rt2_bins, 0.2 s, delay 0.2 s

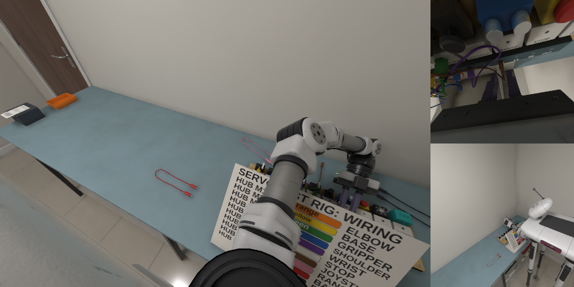R 658 -255 81, -80 0 -60, -1 -100 0, 19. Base. Camera 243 36 641, 63 31 -71, 44 -90 0

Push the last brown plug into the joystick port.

0 147 130 150 128 83 128 201 128 128 128
